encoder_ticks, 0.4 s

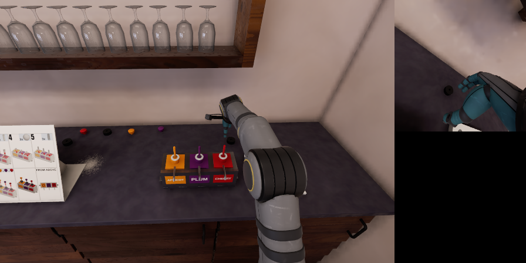R joints -6 31 -4 74 -17 40 30, 641 3 170, 2 -1 -100, 95 -31 2, 60, tips 13 3 104, 17 76 106, 3 76 105. Torso joints 578. Base. Camera 26 156 662, 78 -3 -63, -4 -100 0
1980,2406,1998,2889,1858,2502,2395,60,13,3,104,17,76,106,3,76,105,578,0,0,2048

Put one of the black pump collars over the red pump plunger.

2066,2655,2092,2669,1868,2433,2265,60,13,3,104,17,76,105,3,75,105,579,0,0,2048
